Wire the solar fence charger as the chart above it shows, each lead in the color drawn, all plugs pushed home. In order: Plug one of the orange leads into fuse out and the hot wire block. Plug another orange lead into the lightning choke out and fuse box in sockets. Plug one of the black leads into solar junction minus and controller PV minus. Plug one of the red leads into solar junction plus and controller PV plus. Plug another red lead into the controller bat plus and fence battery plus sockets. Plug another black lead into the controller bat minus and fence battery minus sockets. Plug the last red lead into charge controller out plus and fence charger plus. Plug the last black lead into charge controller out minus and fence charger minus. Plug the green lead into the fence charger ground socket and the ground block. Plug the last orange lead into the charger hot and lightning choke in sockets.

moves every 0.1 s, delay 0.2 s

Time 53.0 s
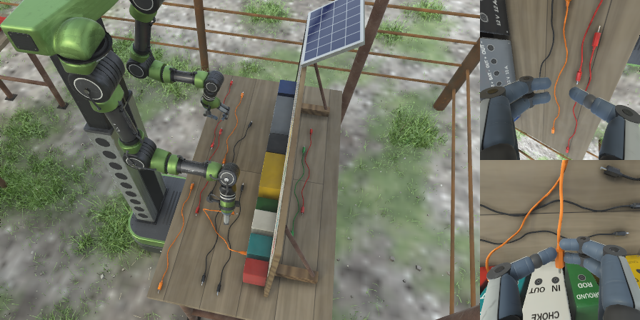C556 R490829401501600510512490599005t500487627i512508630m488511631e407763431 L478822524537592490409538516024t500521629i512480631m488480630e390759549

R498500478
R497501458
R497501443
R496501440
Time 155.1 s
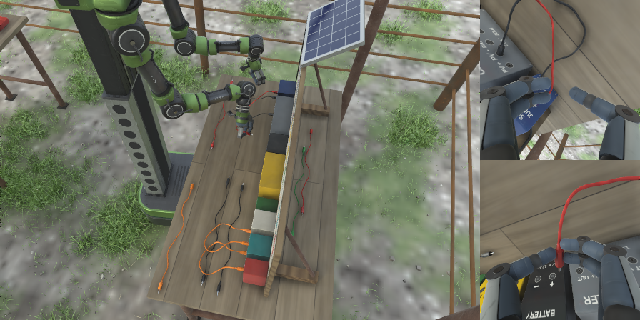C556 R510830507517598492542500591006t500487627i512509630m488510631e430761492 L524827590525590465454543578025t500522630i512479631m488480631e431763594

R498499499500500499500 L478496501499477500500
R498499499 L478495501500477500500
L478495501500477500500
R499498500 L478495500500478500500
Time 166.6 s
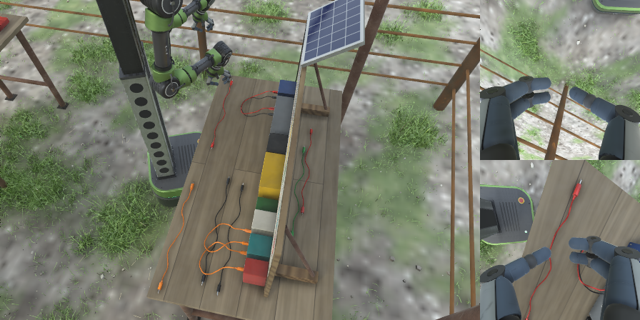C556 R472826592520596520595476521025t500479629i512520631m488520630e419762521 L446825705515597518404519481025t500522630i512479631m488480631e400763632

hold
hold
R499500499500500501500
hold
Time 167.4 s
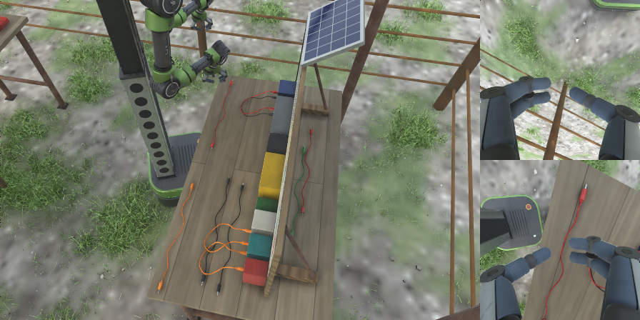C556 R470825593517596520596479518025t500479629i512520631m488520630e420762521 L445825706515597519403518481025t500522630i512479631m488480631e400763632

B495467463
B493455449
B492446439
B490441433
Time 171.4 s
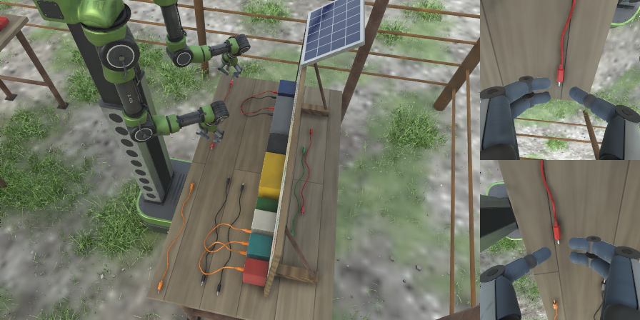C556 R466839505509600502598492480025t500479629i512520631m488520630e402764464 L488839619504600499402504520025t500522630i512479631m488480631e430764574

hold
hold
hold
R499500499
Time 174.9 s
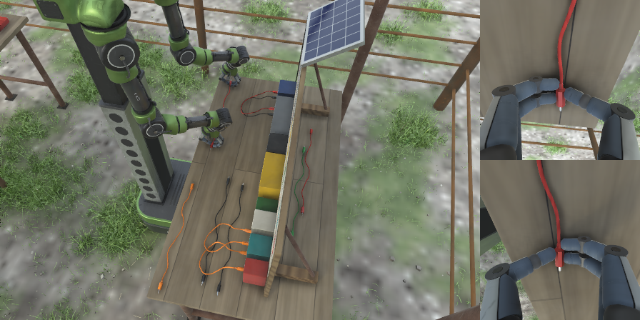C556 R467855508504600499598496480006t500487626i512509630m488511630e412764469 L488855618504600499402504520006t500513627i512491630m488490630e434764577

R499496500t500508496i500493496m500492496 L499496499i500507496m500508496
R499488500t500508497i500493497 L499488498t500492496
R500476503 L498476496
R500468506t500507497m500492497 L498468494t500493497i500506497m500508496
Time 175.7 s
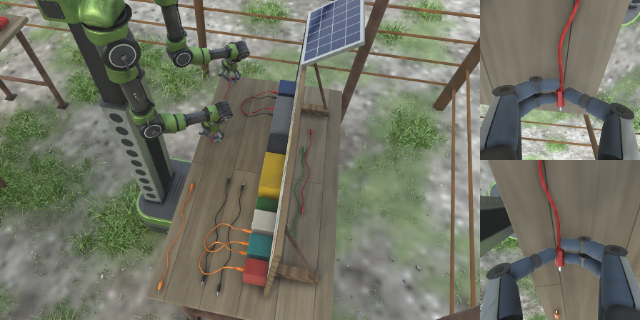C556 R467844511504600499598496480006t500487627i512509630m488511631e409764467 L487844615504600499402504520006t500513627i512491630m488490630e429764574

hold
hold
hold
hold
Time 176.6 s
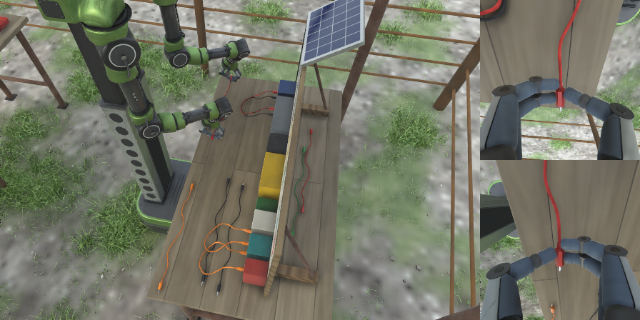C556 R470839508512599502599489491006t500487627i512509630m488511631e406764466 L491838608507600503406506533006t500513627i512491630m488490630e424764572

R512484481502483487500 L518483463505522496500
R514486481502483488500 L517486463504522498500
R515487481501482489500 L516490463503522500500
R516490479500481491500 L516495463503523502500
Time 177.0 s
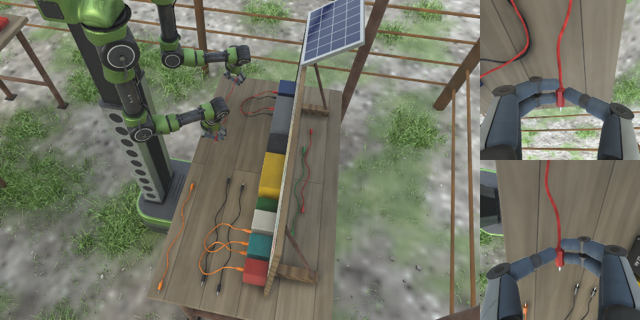C556 R475833502525596510596474510006t500487627i512509630m488511631e400764463 L498832595513599507418506557006t500513627i512491630m488490630e420763573

R515493478498480493500 L517498463503523503500
R515496477497480495500 L517500463503522504500
R516498477496479497500 L517500463503522504500
R517499477496480500500 L516500463503522504500
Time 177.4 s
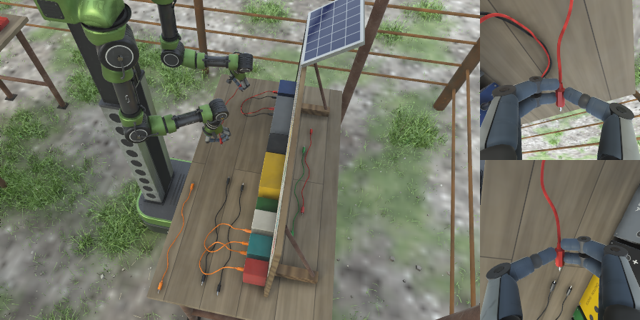C556 R481830494531594517588465533006t500487627i512509630m488511631e398763463 L504831583511599508436501577006t500513627i512491630m488490630e424764574

R517499478495480502500 L517499463503522504500
R517498479494480504500 L516499463503522504500
R516498479494480505500 L516499463503522504500
R517499479494480505500 L516500463503522504500
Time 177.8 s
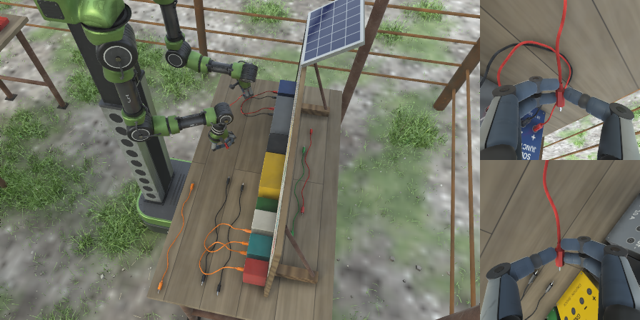C556 R487830487526595519579468552006t500487627i512509630m488511631e404764465 L510831571509599509456495590006t500513627i512491630m488490630e432764573

R517499479494480504500 L516500463503522505500
R517499479494480503500 L516500464503522505500
R517498478495480503500 L516499464503522505500
R517498478495479502500 L516499463503523504500
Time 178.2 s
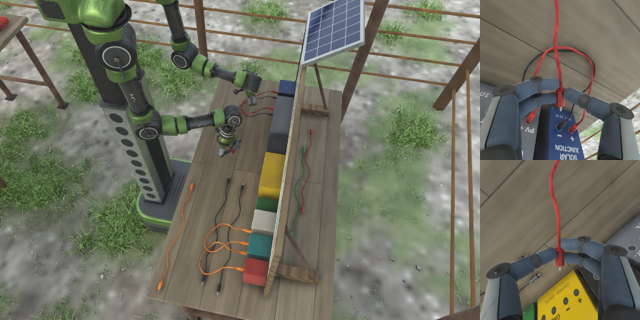C556 R494830479515597517563477574006t500487627i512509630m488511631e412764467 L517831557505599512485489598006t500513627i512491630m488490630e439763569

R517499478495479502500 L517500463503522504500
R517499479495479502500 L517502463502522504500
R517498478495479502500 L518505465502520504500
R517498478496479501500 L516512474502515503500
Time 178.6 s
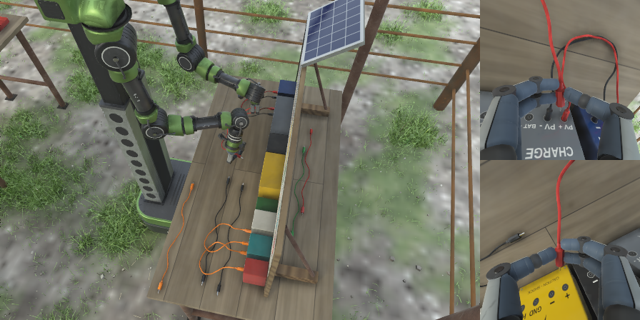C556 R499830473509598515545482588006t500487627i512509630m488511631e418763467 L523831546503599515510485598006t500513627i512491630m488490630e447761562

R517498479496480501500 L514518485501509501500
R514499482496483501500 L510519493
R510499487497487501500 L507516497
R506499492498492500500 L504510499
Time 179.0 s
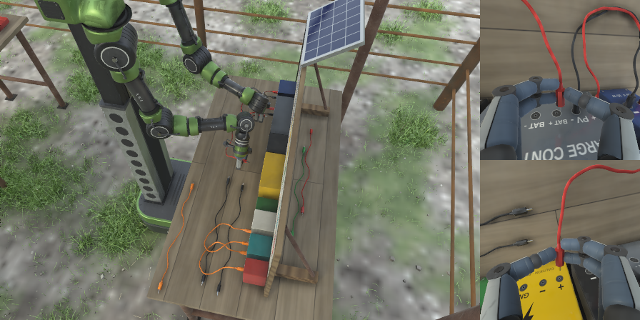C556 R506829465503599512522487597006t500487627i512509630m488511631e423762467 L529836537502599516527484595006t500513627i512491630m488490630e454759557

R503499496499496500500 L502505500
hold
hold
hold
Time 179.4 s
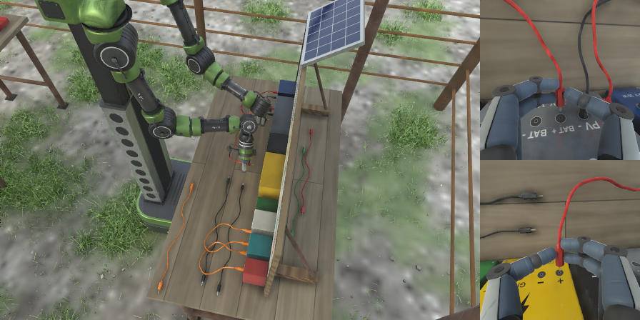C556 R508829462501599510512490599006t500487627i512509630m488511631e424762467 L531840537503599516527484595006t500513627i512491630m488490630e456758556

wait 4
R499499501
hold
R500499501
hold
hold
hold
L503499500
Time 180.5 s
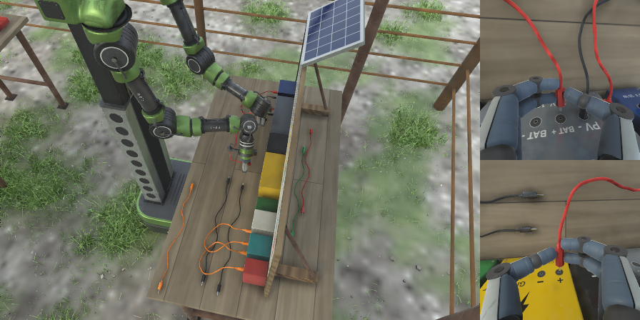C556 R509829462501599510513490599006t500487627i512509630m488511631e424762467 L531840537503599516527484595006t500513627i512491630m488490630e456758556

L507499499
L510498499
L509499498
L508499498
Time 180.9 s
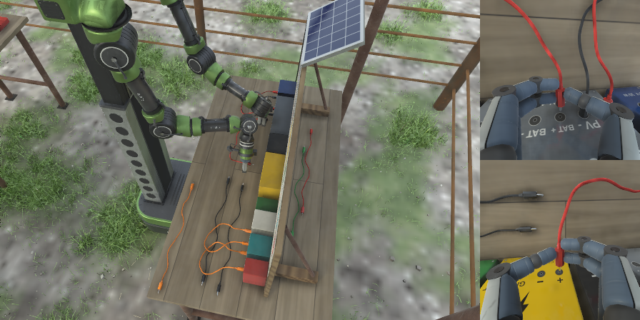C556 R509829462501599510513490599006t500487627i512509630m488511631e424762467 L533839537503599516527484595006t500513627i512491630m488490630e458757555

L506499499
L506499499
L505499499
hold
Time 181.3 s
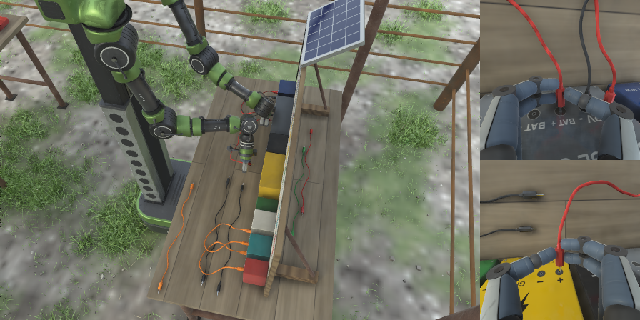C556 R509829462501599510513490599006t500487627i512509630m488511631e424762467 L536839536503599516527484595006t500513627i512491630m488489631e461756553

L502499500
hold
hold
L505499499t500490495i500509495m500510495
L508498498t500490494m500510494
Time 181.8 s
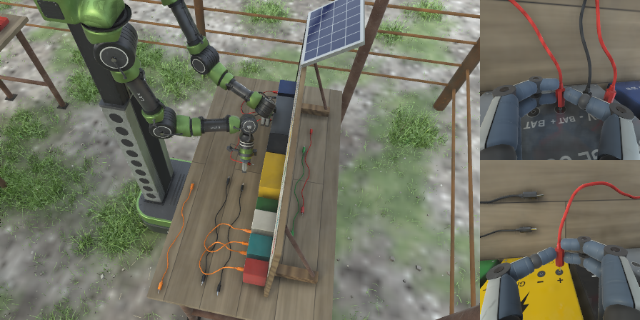C556 R508829462501599510513490599006t500487627i512509630m488511631e424762467 L536840536503599516527484595006t500513627i512491630m488489631e461755553

L511498498t500489494
L512498497m500511494
L513498497
L512499497
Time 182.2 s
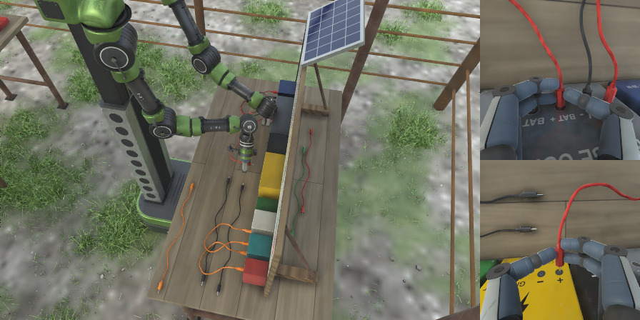C556 R508829462501599510513490599006t500487627i512509630m488511631e424762467 L538839536502599516527484595005t500512627i512491630m488489631e464754552

hold
hold
hold
hold
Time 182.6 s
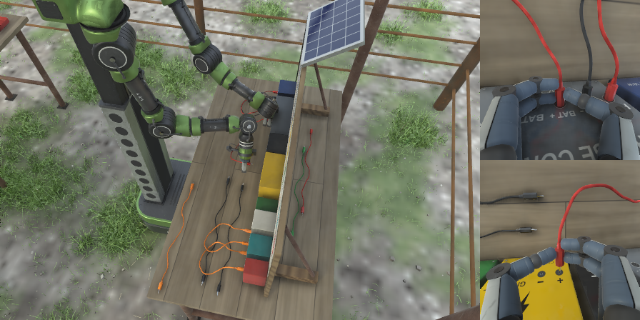C556 R508829462502599510513490599006t500487627i512509630m488511631e425762467 L539840536503599516527484595005t500512627i512491630m488489631e466753551

hold
L504499499t500492495i500508495m500509495
L499500501500500500500t500498499i500501498m500502498
L498500501t500506502i500492500m500494500
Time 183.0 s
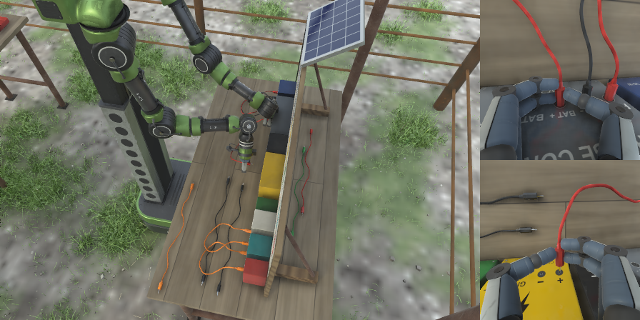C556 R508829462501599510513490599006t500487627i512509630m488511631e425762467 L539840536503599516527484595005t500512627i512491630m488489631e465753551

Lt500509503i500490501m500491500
Lt500509503i500490501m500491500
L497497500m500495500
L492486500500499501500t500502500i500498500
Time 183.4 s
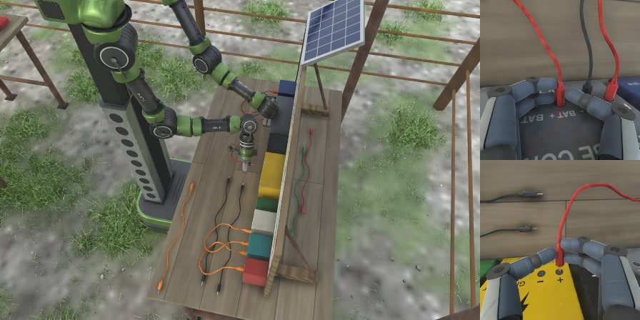C556 R509829462501599510513490599006t500487627i512509630m488511631e425762467 L539840536503599516527484595021t500520629i512482631m488482631e464754552

L488474500499497500500
L485473504497492498500t500499500
L484479508495487496500
L484487512493482495500
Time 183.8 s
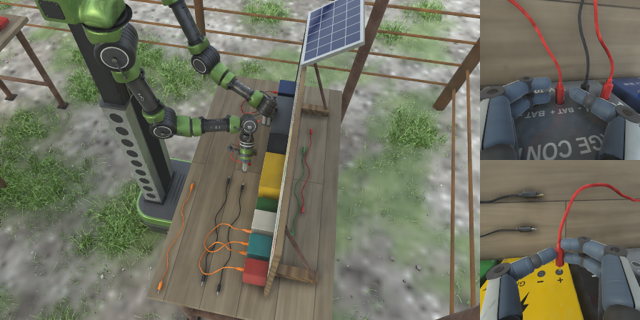C556 R509829462501599510513490599006t500487627i512509630m488511631e424762467 L536833536503599515524485596025t500522629i512480631m488480631e459757555

R499499502 L486492513492480494500
R502500509 L487495514492480494500
R505500517 L487495514492480494500
R507501522 L487495513492480494500
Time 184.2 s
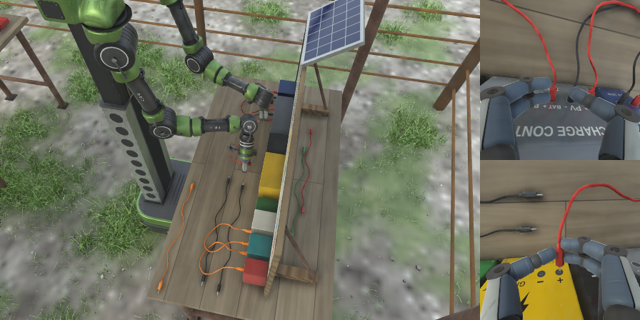C556 R509829462501599510513490599006t500487627i512509630m488511631e424762467 L531830539507599508504492600024t500521630i512480631m488480631e452760560

R508500525 L487495513492480494500
R508500525 L486496514492480494500
R507501525 L486496513491480494500
R507501525 L487495513491480494500
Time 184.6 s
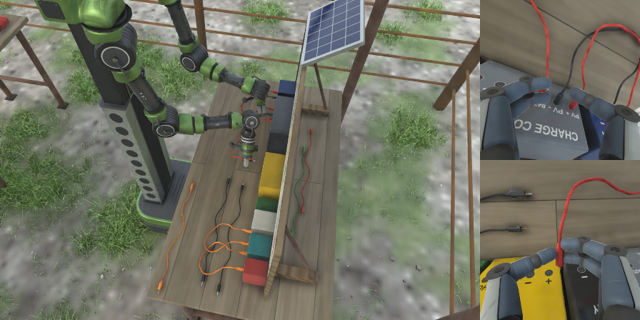C556 R511830471501599510513490599006t500487627i512509630m488511631e428761469 L527828544515599500476503597024t500521630i512480631m488480631e445762565

R508501525 L487495513492480494500
R508500525 L486496513492480495500
R508500524 L486496513492480495500
R507501524 L487495513492480496500
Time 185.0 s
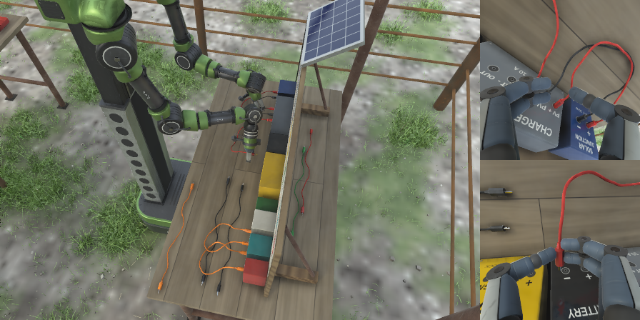C556 R514830479501599510513490599006t500487627i512509630m488511631e433760472 L523827548522597495457514589024t500521630i512480631m488480631e438763569

R508502523 L486495513492480496500
R508504520 L486495513492479497500
R508506515 L486496513492479497500
R507508509 L487496513493479497500
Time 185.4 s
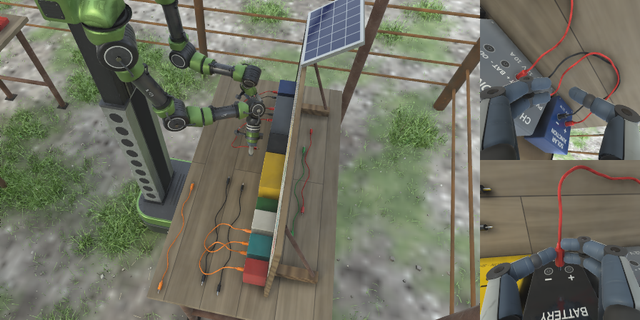C556 R517831488501599510513490599006t500487627i512509630m488511631e437758475 L518825553530595492436526572024t500521630i512480631m488480631e431764573

R506509504 L486496512493480496500
R504510501 L486495512492479496500
R504510500 L486495512492479496500
R504510499 L486495513492479497500
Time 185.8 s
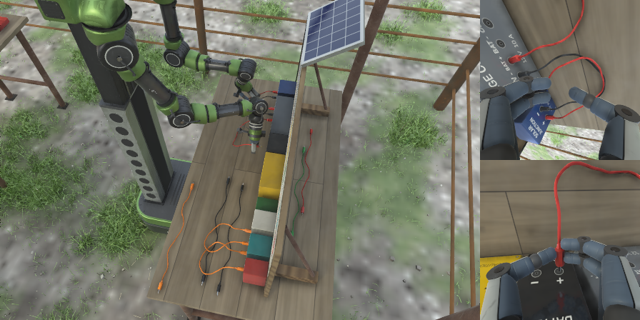C556 R520835491501599510513490599006t500487627i512509630m488511631e441756477 L514824557536593492421535551024t500521630i512480631m488480631e423764575

R503510499 L487495512493480497500
R503508499 L488496510494483497500
R502506499 L491497508495487497500
R501503499 L494498505497492498500
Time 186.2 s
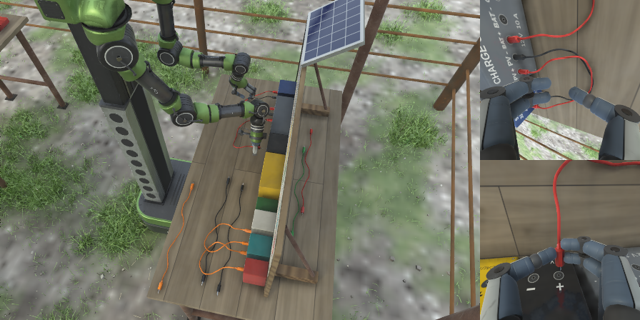C556 R521838491501599510513490599006t500487627i512509630m488511631e444755477 L510822561541591493414541529024t500521630i512480631m488480631e416763576

R500502499 L496499503498496499500
hold
L499499500
hold
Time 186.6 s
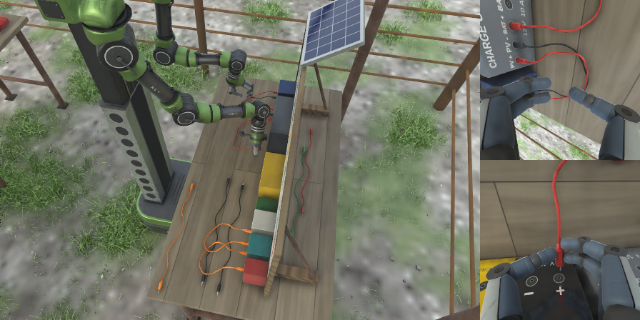C556 R522839490501599510513490599006t500487627i512509630m488511631e445755478 L508822563544590493412544519024t500521630i512480631m488480631e413763576

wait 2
R502499498
R505499497
R508498496
R508499497
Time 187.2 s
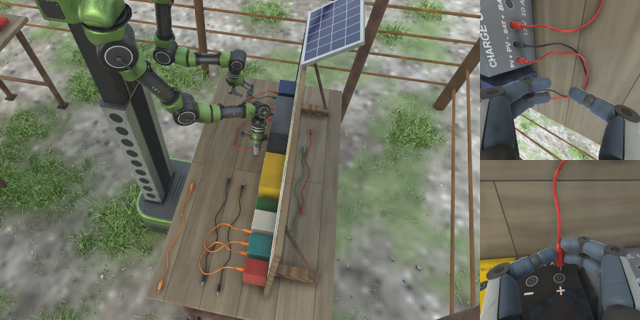C556 R523839490501599510513490599006t500487627i512509630m488511631e446754478 L508822563544590493412544519024t500521630i512480631m488480631e413763576

R507499498
R506499498
R505499498
R505499498
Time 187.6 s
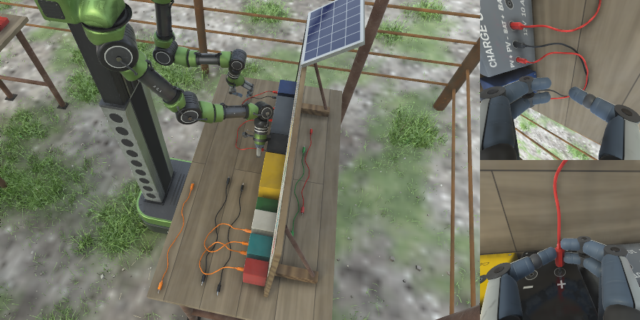C556 R526839489501599510513490599006t500487627i512509630m488511631e449753478 L508822563544590493412544519024t500521630i512480631m488480631e413763576

R503499499
R502499499
hold
hold
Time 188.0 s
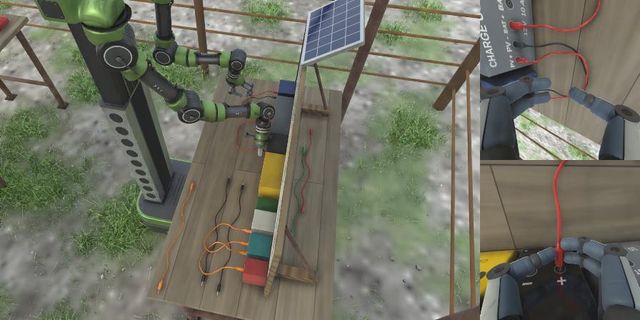C556 R527839489501599510513490599006t500487627i512509630m488511631e450752478 L508822563544590493412544519024t500521630i512480631m488480631e413763576

R505499499t500510494i500491495m500490494
R508499498t500511494
R511499497m500489494
R512498497
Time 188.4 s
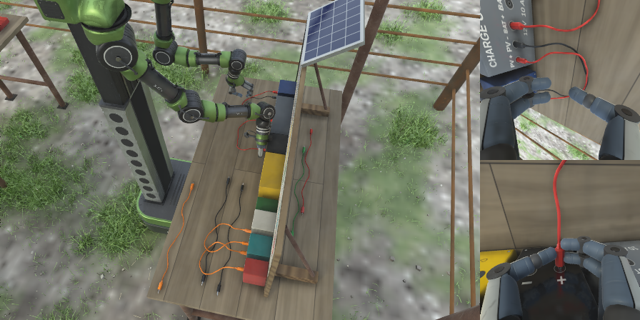C556 R528839489501599510513490599005t500488627i512509630m488511631e452751478 L508822563544590493412544519024t500521630i512480631m488480631e413763576

R513498497
R513498497
R513498497500499500500
hold
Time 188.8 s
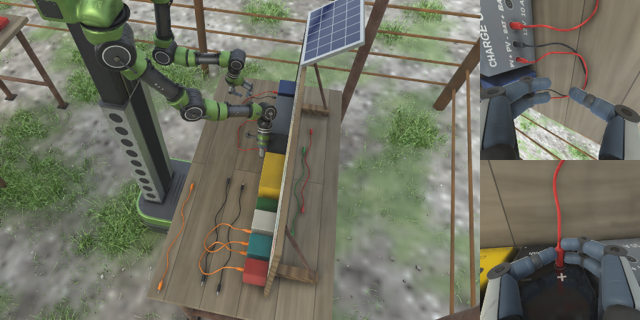C556 R529840488503600510513490599005t500488627i512509630m488511631e454750479 L507822563544589493413545519024t500521630i512480631m488480631e413763576

R511497498
hold
hold
hold
R505498499500500501500t500509495i500492495m500491494 L501501492500499501500
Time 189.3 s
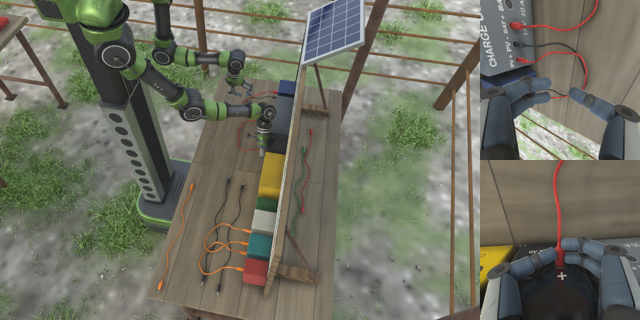C556 R529840488504600509512491599005t500488627i512509630m488511631e453750479 L507822563544589493413545519024t500521630i512480631m488480631e414763576

R499499500500500500500t500502499i500499498m500498497 L500501485499499502500
R498500500t500494502i500508500m500506499 L500502480
Rt500491503i500510501m500508500 L499502479498500502500
Rt500490503i500511501m500509500 L497501480498500502500
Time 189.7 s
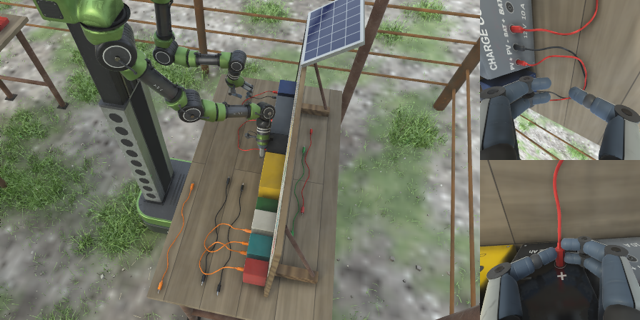C556 R529840488505599509512491599011t500485628i512513630m488514630e451751478 L508822558543590493412543518024t500521630i512480631m488480631e415763576

R497497500t500494501i500506500m500505500 L496500481498499503500
R493486500t500498500i500502500m500502500 L496500480498499503500
R488474498501503501500 L498501480498499502500
R482473493501509499500t500501500 L498501479498500502500
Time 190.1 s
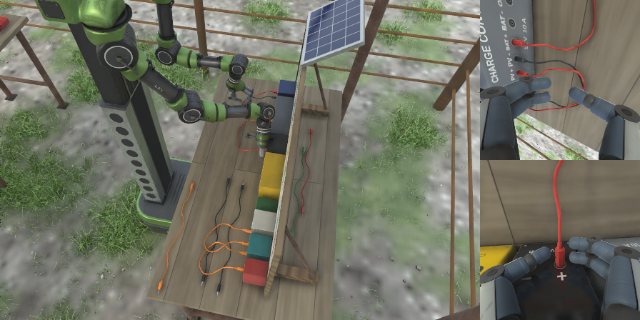C556 R529838488504600509512491599026t500478629i512521631m488520630e450752478 L507823552540591492410541516024t500521630i512480631m488480631e417763577

R479479487502515498500 L497501480498500502500
R478488483503519497500 L496500480498500502500
R479493482503521496500 L497500480498499502500
R480496482503522496500 L498500480498499502500
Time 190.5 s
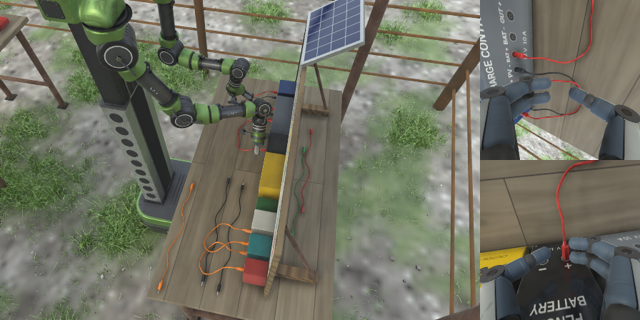C556 R522830484509599511529487595025t500479629i512520631m488520630e440757474 L507823544538592490409539515024t500521630i512480631m488480631e420763577

R480497482503523496500 L498501479498500502500
R480497482503522496500 L497502480498500502500
R480497482503522496500 L497501480498500502500
R480497482503522496500 L497500480498499502500
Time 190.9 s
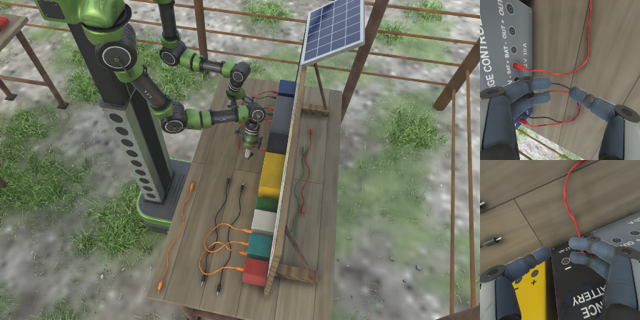C556 R515829477517598511553482583025t500479629i512520631m488520630e432760471 L506824537536593488408537513024t500521630i512480631m488480631e423764576

R481496482503522496500 L497501480498499503500
R480497483503522497500 L497501480498499503500
R481497483503522496500 L498501480498500502500
R480497483503522496500 L498501481498500502500
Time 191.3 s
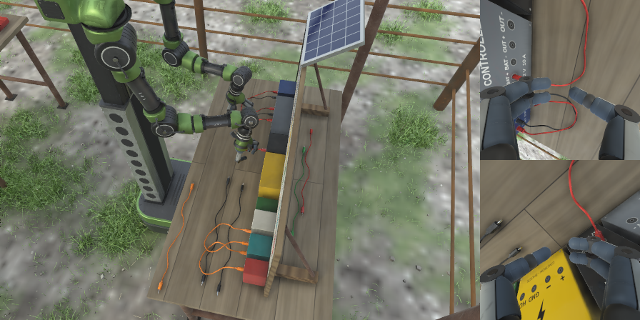C556 R509828471524597509572476565025t500479629i512520631m488520630e424762468 L506824530533593486407534511024t500521630i512480631m488480631e426764575

R481496483503522496500 L498501481498500502500
R480496483503522496500 L498500480498499502500
R480497483503522496500 L497501480498499502500
R481497483503522496500 L497501480498499502500
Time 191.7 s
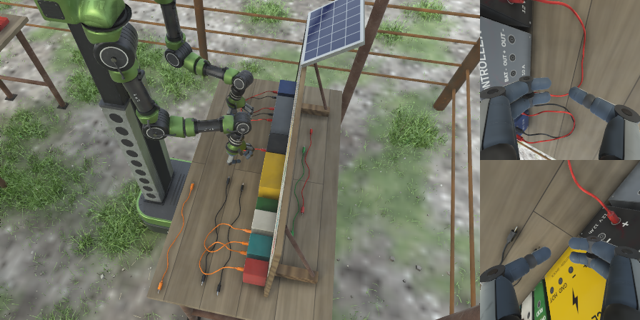C556 R504827466530595506584471546025t500479629i512520631m488520630e415763466 L505825523531594485406533511024t500521630i512480631m488480631e430764573

R481497483503522496500 L497501480498500502500
R481497483503522496500 L497500481498500503500
R481497483503522496500 L497501482498500503500
R484497486502519497500 L498500484498500502500
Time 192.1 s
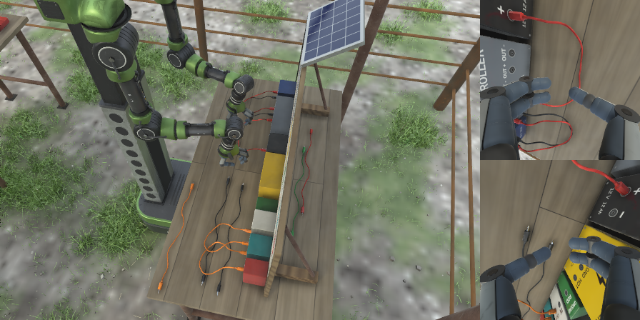C556 R497826458536593500592464518025t500479629i512520631m488520630e407764465 L505825516528594483405530509024t500521630i512480631m488480631e433764571

R487497490502514497500 L498500487498500501500
R492498494501509498500 L499500492
R495499497
R498499499500502500500
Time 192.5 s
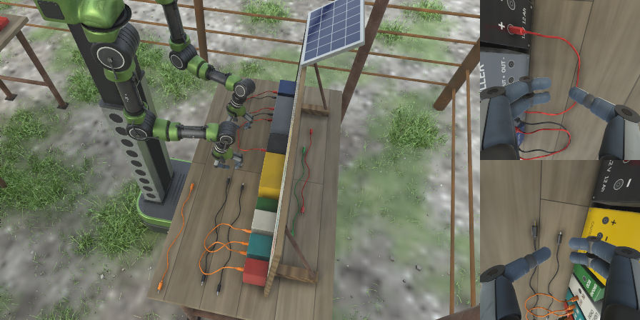C556 R493826455539592496592461502025t500479629i512520631m488520630e402764466 L504826511527594481405529508024t500521630i512480631m488480631e435763569

hold
hold
hold
hold
B500497499
